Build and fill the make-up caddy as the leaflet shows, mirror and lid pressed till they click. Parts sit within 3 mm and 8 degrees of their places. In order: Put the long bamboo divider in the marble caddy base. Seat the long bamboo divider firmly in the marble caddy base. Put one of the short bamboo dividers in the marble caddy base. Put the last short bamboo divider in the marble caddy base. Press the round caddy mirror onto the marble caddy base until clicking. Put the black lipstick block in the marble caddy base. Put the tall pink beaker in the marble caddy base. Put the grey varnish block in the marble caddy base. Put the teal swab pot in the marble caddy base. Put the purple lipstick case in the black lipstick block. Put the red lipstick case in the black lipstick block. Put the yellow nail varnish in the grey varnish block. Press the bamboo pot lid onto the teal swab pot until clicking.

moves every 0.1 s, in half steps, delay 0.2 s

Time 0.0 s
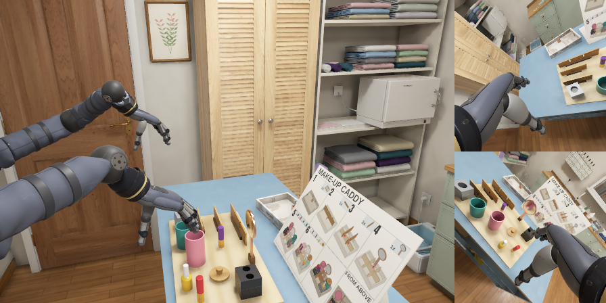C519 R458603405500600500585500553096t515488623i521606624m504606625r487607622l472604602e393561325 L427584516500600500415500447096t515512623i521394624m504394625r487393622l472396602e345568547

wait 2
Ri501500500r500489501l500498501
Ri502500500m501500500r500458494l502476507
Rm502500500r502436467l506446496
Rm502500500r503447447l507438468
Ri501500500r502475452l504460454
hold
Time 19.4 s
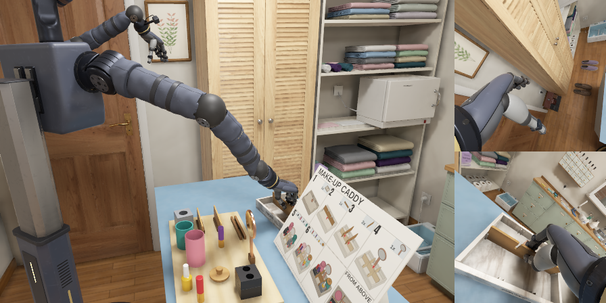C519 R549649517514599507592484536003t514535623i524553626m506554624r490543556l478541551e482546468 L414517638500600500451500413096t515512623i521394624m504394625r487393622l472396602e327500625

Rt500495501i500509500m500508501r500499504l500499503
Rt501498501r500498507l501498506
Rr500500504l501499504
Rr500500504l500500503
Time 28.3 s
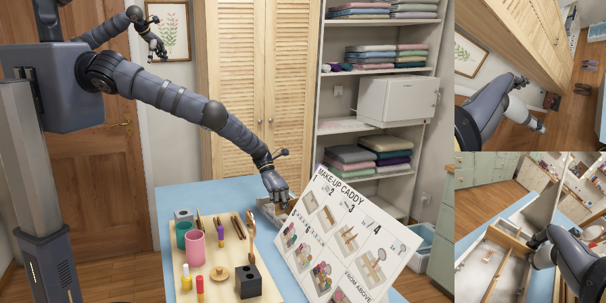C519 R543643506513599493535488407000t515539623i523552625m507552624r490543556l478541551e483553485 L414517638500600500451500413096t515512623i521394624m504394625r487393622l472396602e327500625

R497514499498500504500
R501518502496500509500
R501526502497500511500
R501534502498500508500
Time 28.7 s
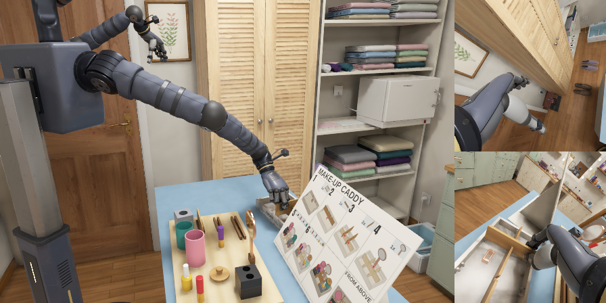C519 R543644506512599491535488407000t515539623i523552625m507552624r490543556l478541551e482554486 L413517638500600500451500413096t515512623i521394624m504394625r487393622l472396602e327500626

R503542501497498507500
R503546501
hold
R501520502501500502500
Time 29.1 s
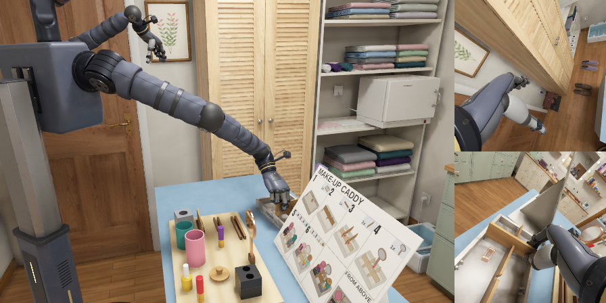C519 R543646506508599490535488407000t515540623i523552625m507553624r490543556l478541551e481557490 L412517638501600500451500413096t515512623i521394624m504394625r487393622l472396602e327500626

hold
hold
hold
R500514500
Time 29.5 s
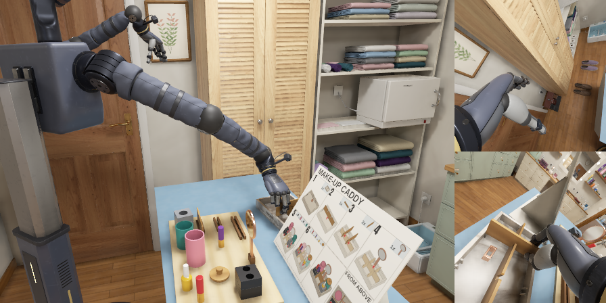C519 R543647506507599490535488407000t514540623i523552625m507553624r490544555l478541551e481558492 L412517638500600500451500413096t515512623i521394624m504394625r487393622l472396602e327500625

R500508500
R500502500500500500500
R500494500
R499486498501500497500
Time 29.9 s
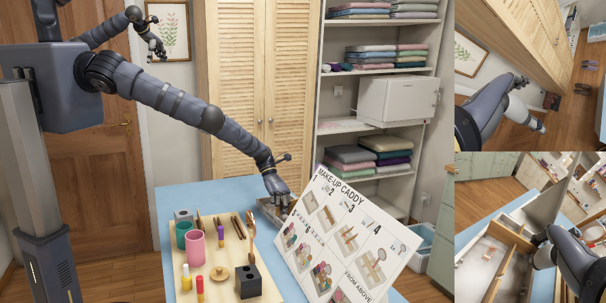C519 R543647506507599490536488407000t514540623i523552625m507553624r490544556l478541551e481557490 L413517638500600500451500413096t515512623i521394624m504394625r487393622l472396602e327500625

R499480498m497478486
R497476499502500496500
R497474499502500496500e509476480
R497476499502500496500
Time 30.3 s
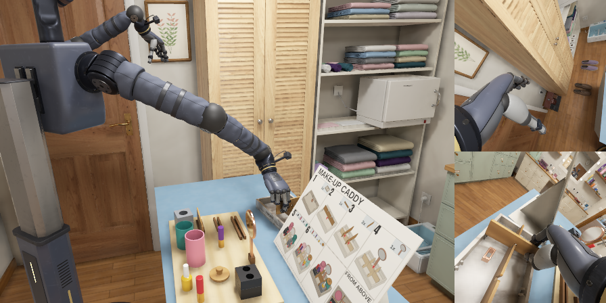C519 R543645506508599490535488407000t514540623i523552625m507553625r490544556l478541551e482555488 L414517638500600500451500413096t515512623i521394624m504394625r487393622l472396602e327500625

R500476500502500496500
R500476500501500494500
R497478499501500494500
hold
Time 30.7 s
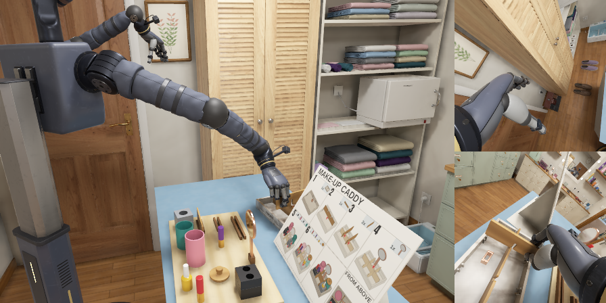C519 R543640506511599492535488407000t514540623i523552625m507553625r490544556l478541551e484551483 L414517638500600500451500413096t515512623i521394624m504394625r487393622l472396602e327500625

R500496500
hold
hold
hold
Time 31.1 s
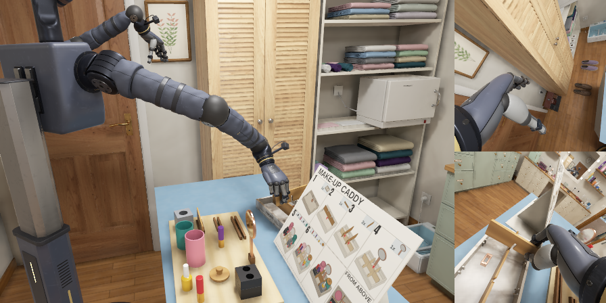C519 R543637505513599492535488407000t514540623i523552625m507553625r490544556l478541551e484549481 L414517637500600500451500413096t515512623i521394624m504394625r487393622l472396602e327500625

hold
hold
R500508500
R502516499497502499500
R503518501
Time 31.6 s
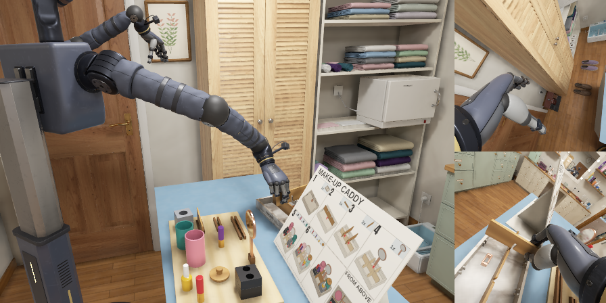C519 R543637506513599492535488407000t514540623i523552625m507553625r490544556l478541551e484549482 L414517638500600500451500413096t515512623i521394624m504394625r487393622l472396602e327500625

R501514502497502499500
R500508500
hold
R500500500
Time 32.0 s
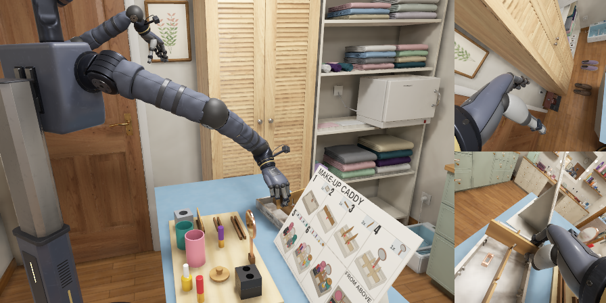C519 R543640506513599490534486407000t514540623i523552625m507553625r490544556l478541551e483552484 L414517638500600500451500413096t515512623i521394624m504394625r487393622l472396602e327500625

hold
hold
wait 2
R498504501503500501500
R497508502504502500500m497477485
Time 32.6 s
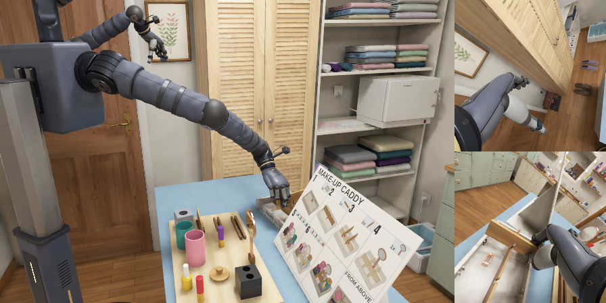C519 R543641506514599490533486407000t514540623i523552625m507553625r490544556l478541551e483552485 L414517638500600500451500413096t515512623i521394624m504394625r487393622l472396602e327500625

R496516500
R497524499
R500524500
R501520502
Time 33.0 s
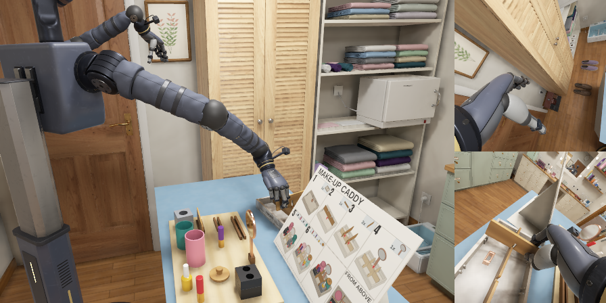C519 R543643506514599492533488406000t514540623i523552625m507553625r490544556l478541551e482554486 L414517637500600500451500413096t515512623i521394624m504394625r487393622l472396602e327500625

R500516500
R498512501
R497510499
R496512498501498502500
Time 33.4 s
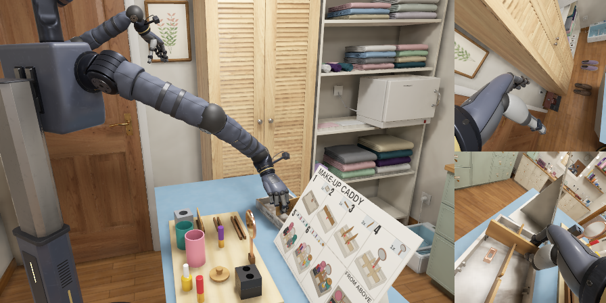C519 R543647506514599492533488406000t514540623i523552625m507553625r490544556l478541551e481556488 L414517638500600500451500413096t515512623i521394624m504394625r487393622l472396602e327500625

R497516499500498507500
R500522500497500511500
R501528502496500509500
R501536502498500508500t508544471m497478486
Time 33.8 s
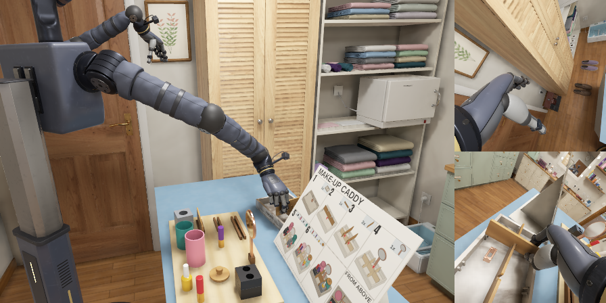C519 R543647506511599492533488406000t514540623i523552625m507553624r490544556l478541551e481557490 L413517638500600500451500413096t515512623i521394624m504394625r487393622l472396602e327500626

R501544502498500508500
R501550502
R501550502
hold
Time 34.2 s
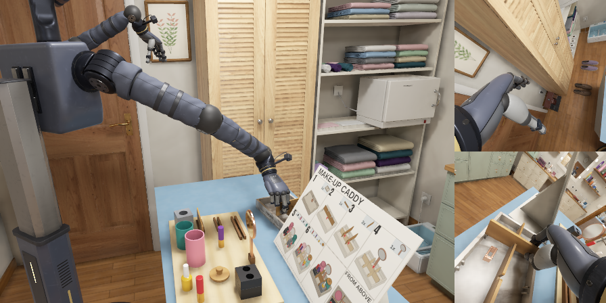C519 R543647506507599489533487406000t514540623i523552625m507553624r490544555l478541551e480559494 L412516638501600500451500413096t515512623i521394624m504394625r487393622l472396602e327500626

hold
R501542502
R500534500503498501500
R500524500503498498500
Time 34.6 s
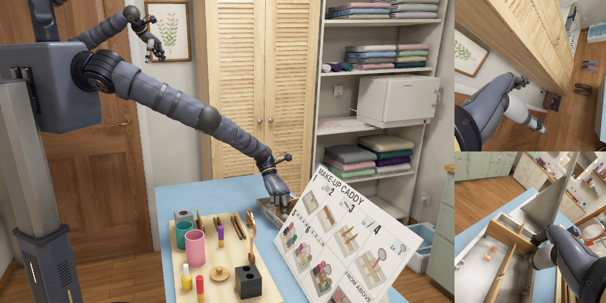C519 R543648506507599489533487407000t515540623i523552625m507553624r490544555l478541551e480559495 L411516638501600500451500413096t515512623i521394624m504394625r487393622l472396602e327500626

R500514500504498495500
R500504500504500495500
R500498500504500495500
R500496500
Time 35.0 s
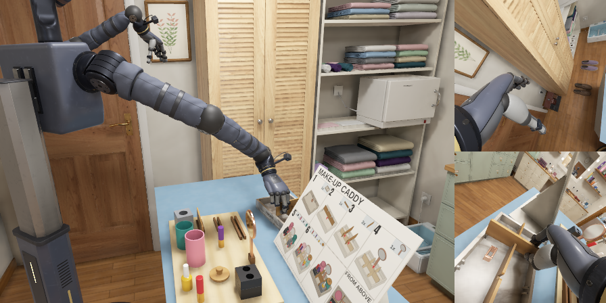C519 R543647506510599491534488407000t514540623i523552625m507553624r490544555l478541551e481557489 L413517638500600500451500413096t515512623i521394624m504394625r487393622l472396602e327500625

hold
R500496500501500497500
hold
hold
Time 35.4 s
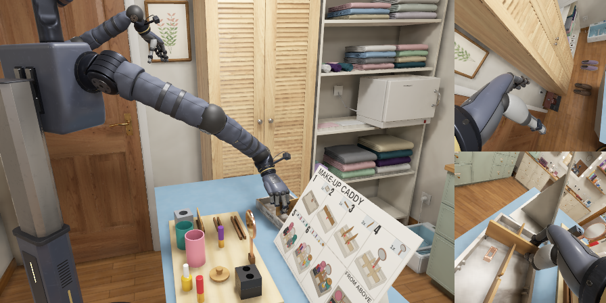C519 R543647506511599492534489407000t514540623i523552626m507553625r490544555l478541551e481556488 L414517637500600500451500413096t515512623i521394624m504394625r487393622l472396602e328500625

hold
hold
R502490499502500499500
R502478499504500495500e510478482
R502474499504498495500
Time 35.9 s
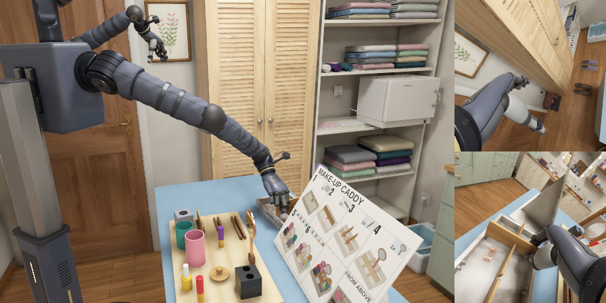C519 R543647506512599492534489407000t514540623i523552626m507553625r490544556l478541551e481556488 L414517637500600500451500413096t515512623i521394624m504394625r487393622l472396602e327500625

R500476500504498495500
R500484500
hold
hold
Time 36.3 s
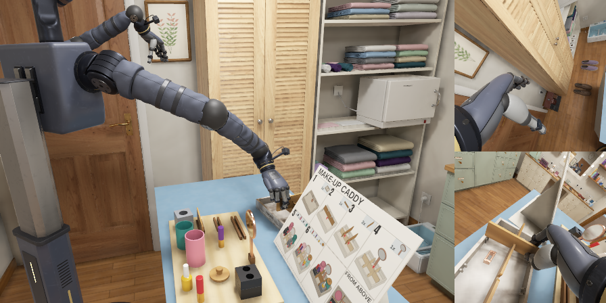C519 R543642506514599495534490407000t514540623i523552626m507553625r490544556l478541551e483552483 L414517637500600500451500413096t515512623i521394624m504394625r487393622l472396602e327500625

hold
hold
hold
hold
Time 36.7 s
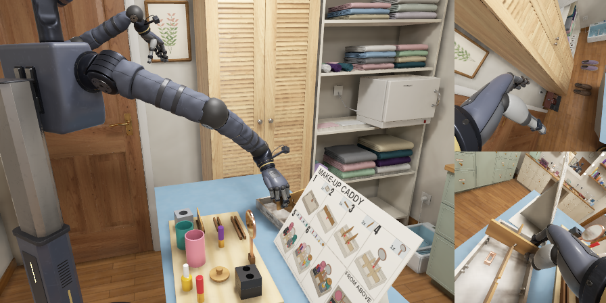C519 R544641506515599495534490407000t514540623i523552626m507553625r490544556l478541551e483551483 L414517638500600500451500413096t515512623i521394624m504394625r487393622l472396602e327500625

R500510500497500502500
R499518503493502504500
R499524503495502503500
R500524500
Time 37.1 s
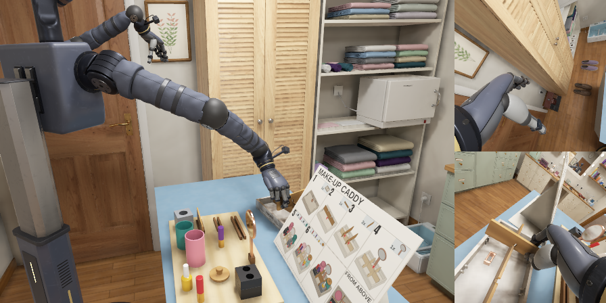C519 R543643506514599494534489407000t514540623i523552626m507553625r490544556l478541551e483553485 L414517637500600500451500413096t515512623i521394624m504394625r487393622l472396602e327500625

R500522500
R500526500
R498530501
R497532499499500503500
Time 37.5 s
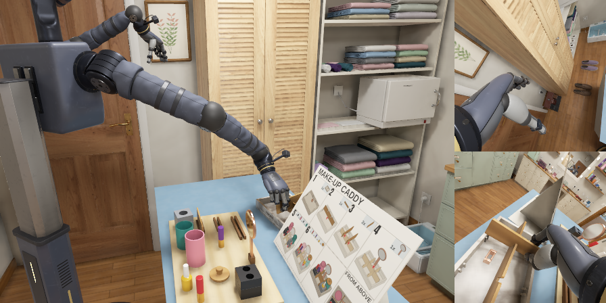C519 R543645506514599492533488407000t514540623i523552625m507553625r490544555l478541551e482555488 L412516638500600500451500413096t515512623i521394624m504394625r487393622l472396602e327500626

R500536500498500508500
R501540502497500511500
R501546502497498511500
R501554502498498508500
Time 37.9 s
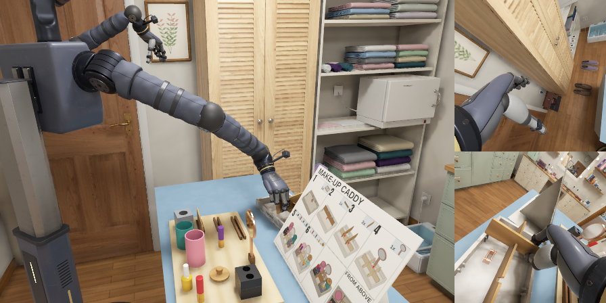C519 R543645506511599491533488407000t514540623i523552625m507553625r490544556l478541551e481556490 L412517638501600500451500413096t515512623i521394624m504394625r487393622l472396602e327500626

R504562502498500508500
R513512499501500502500
R516514499501500502500
L524502497
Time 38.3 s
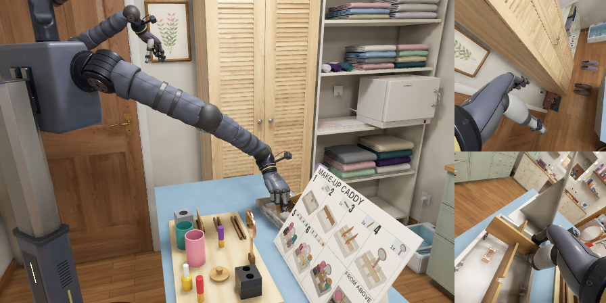C519 R543645506507599489534487407000t515540623i523552625m507553625r490544556l478541551e481557493 L410516638501600500451501413096t515512623i521394624m504394625r487393622l472396602e327500626

R503506501
hold
hold
hold
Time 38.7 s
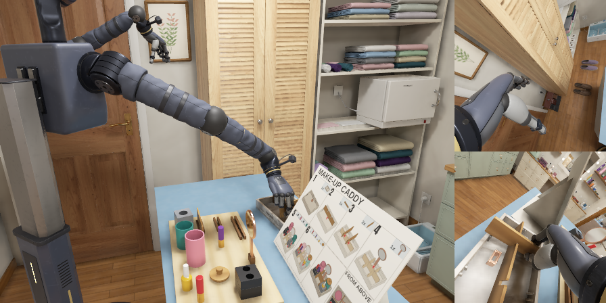C519 R546649505505599489534488407000t514540623i523552625m507553625r490544556l478541551e481558494 L416517637499600500450500413096t515512623i521394624m504394625r487393622l472396602e328500625

R502496499
R503492501501500497500
R498486501
R489478502501500494500
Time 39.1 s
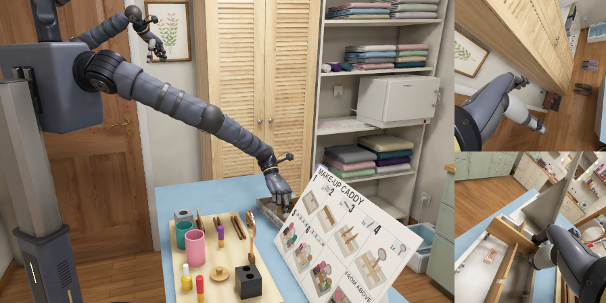C519 R545646506506599489534487407000t514540623i523552625m507553625r490544555l478541551e481557492 L414517638500600500451500413096t515512623i521394624m504394625r487393622l472396602e327500625

R487474501502500492500
R487476501505500492500
R489480502505500492500
R493484500
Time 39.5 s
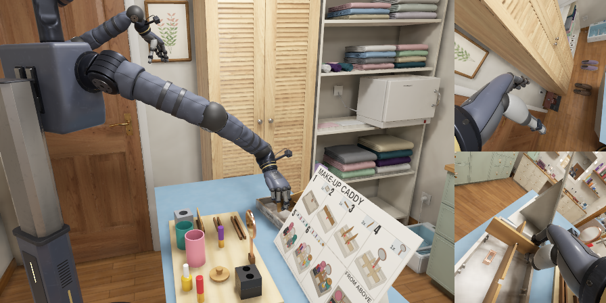C519 R543642506511599490533487407000t514540623i523552625m507553625r490544555l478541551e483553486 L414517638500600500451500413096t515512623i521394624m504394625r487393622l472396602e327500625

R496492500501498497500
R497496499
R497498499500500500500
hold
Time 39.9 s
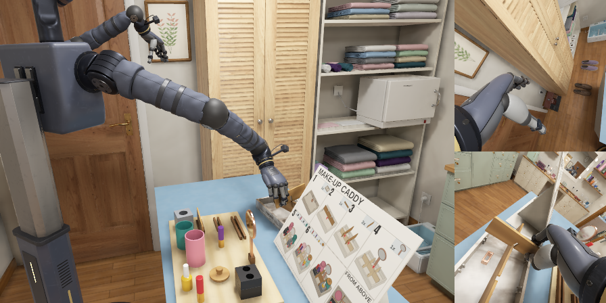C519 R542639506514599491534487407000t514540623i523552625m507553625r490544556l478541551e483551483 L414517638500600500451500413096t515512623i521394624m504394625r487393622l472396602e327500626

hold
hold
hold
hold
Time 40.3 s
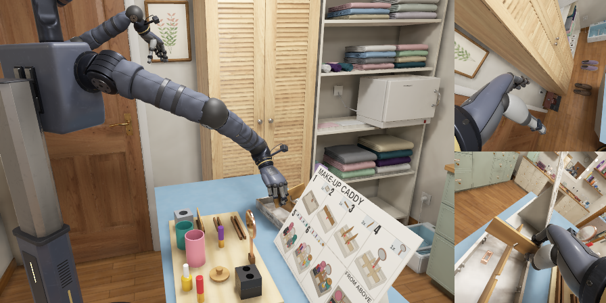C519 R542639506514599491534487407000t514540623i523552625m507553625r490544556l478541551e483551483 L414517638500600500451500413096t515512623i521394624m504394625r487393622l472396602e327500626

R500486500
R498470501
R497464499t509544470m497478485
R491468496500498500500
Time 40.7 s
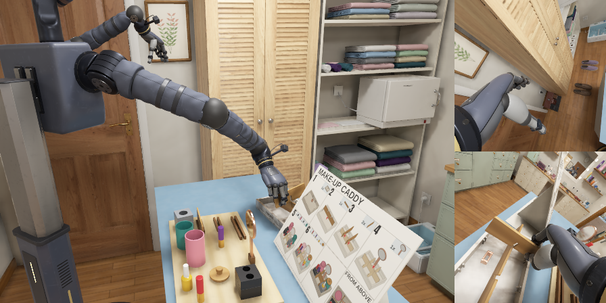C519 R542638506514599491534487407000t514540623i523552625m507553625r490544556l478541551e483551482 L414517638500600500451500413096t515512623i521394624m504394625r487393622l472396602e327500626

R476480489498484501500
R459496483495466503500
R440506476492452503500
R426512473490446504500
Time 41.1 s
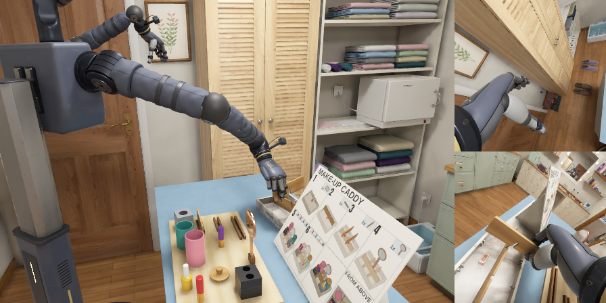C519 R539632505514599492538487409000t514540623i523552625m507553625r490544556l478541551e484546476 L414517638500600500451500413096t515512623i521394624m504394625r487393622l472396602e327500626

R418516471492442505500
R417516469493442507500
R417514469492444505500
R419514473493444504500
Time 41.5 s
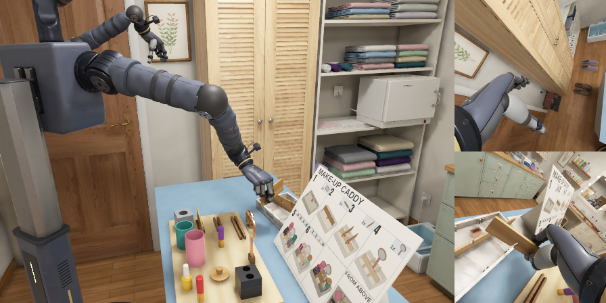C519 R525634500515598491571483431000t514540623i523552625m507553625r490544556l478541551e483538464 L414517638500600500451500413096t515512623i521394624m504394625r487393622l472396602e327500626

R418514471493442504500
R417514469492442505500
R414514469492444505500
R417514469493446504500
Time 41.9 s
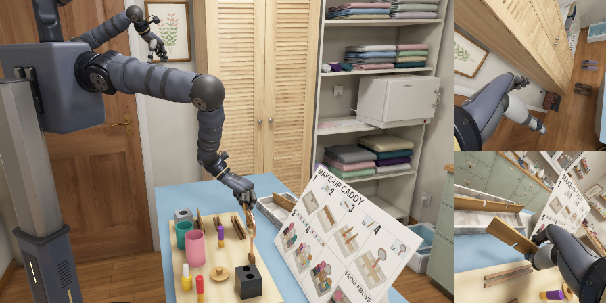C519 R505637492516598491595483474000t514540623i523552625m507553625r490544556l478541551e481530455 L414517638500600500451500413096t515512623i521394624m504394625r487393622l472396602e327500626

R433522476495454503500
R452530483495466503500
R474538493497482502500
R492538498
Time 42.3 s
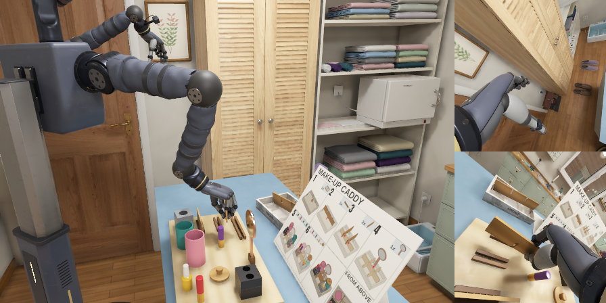C519 R488642486516598492598485512000t514540623i523552625m507553625r490544556l478541551e480531453 L414517637500600500451500413096t515512623i521394624m504394625r487393622l472396602e327500626

R500524500
hold
hold
hold
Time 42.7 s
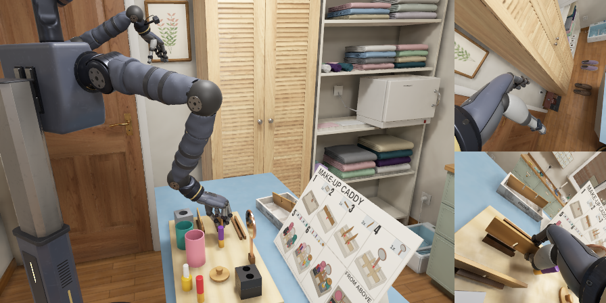C519 R486648485516598492598486517000t514540623i523552625m507553625r490544556l478541551e479535454 L414517638500600500451500413096t515512623i521394624m504394625r487393622l472396602e327500626

hold
hold
hold
R500506500
R499512498500498500500
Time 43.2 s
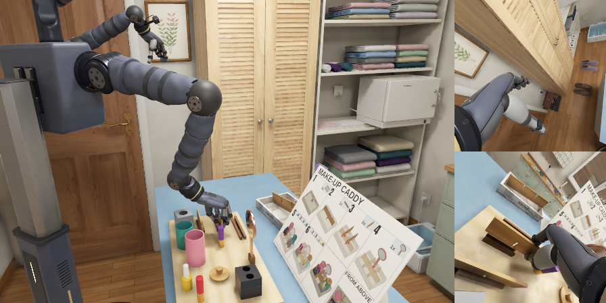C519 R486648485516598491598486516000t514540623i523552625m507553625r490544556l478541551e479535454 L414517638500600500451500413096t515512623i521394624m504394625r487393622l472396602e327500626

R497514499
R500512500e501512509
R500510500e502510511
R501508502
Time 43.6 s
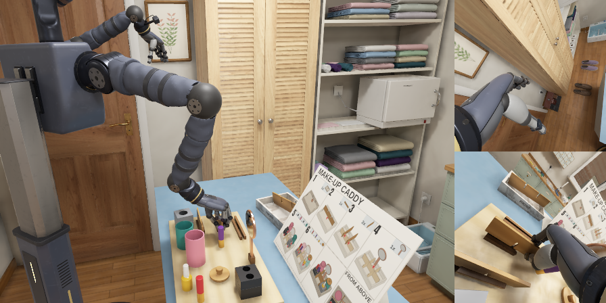C519 R486651485516598492597486517000t514540623i523552625m507553625r490544556l478541551e479537455 L414517638500600500451500413096t515512623i521394624m504394625r487393622l472396602e327500626

R500506500
hold
hold
hold
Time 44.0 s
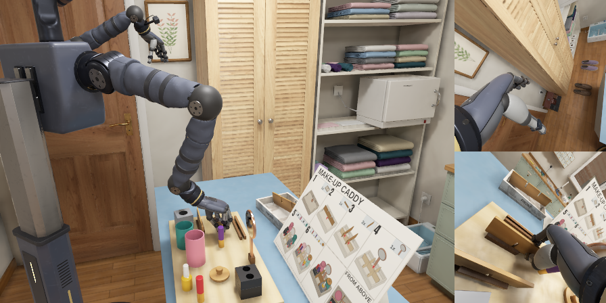C519 R486652485516598492597486517000t514540623i523552625m507553625r490544556l478541551e480538456 L414517638500600500451500413096t515512623i521394624m504394625r487393622l472396602e327500626

hold
R500504500
R500508500
R500510500502500499500
R500510500
hold
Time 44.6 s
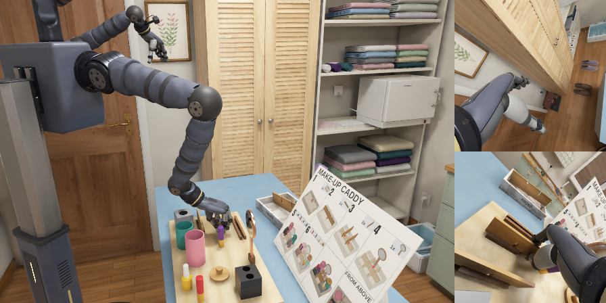C519 R486653485516598492597486517000t514540623i523552625m507553625r490544556l478541551e479539456 L414517638500600500451500413096t515512623i521394624m504394625r487393622l472396602e327500626

hold
hold
Rt505525488i497487494m498488493
Rt500499500i500499500m500499500
Rt500499500i500501500m501501500
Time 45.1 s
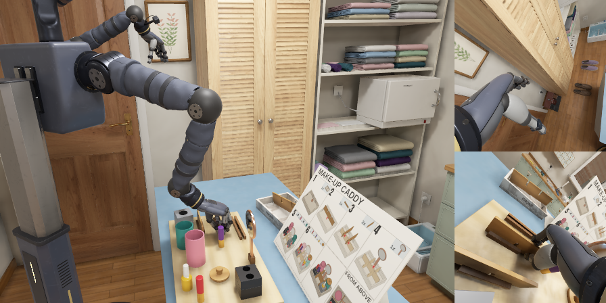C519 R486654485516598492597485517000t514540623i523552625m507553625r490544556l478541551e479540457 L414517638500600500451500413096t515512623i521394624m504394625r487393622l472396602e327500626

R500498500500502500500t500498500i500503500m502503500
Rt500498499i500504499m501504499
Rt500493500i500510500m500508500r500499502l500499501
Rt501492501i500510500m500508500r500496504l501497503
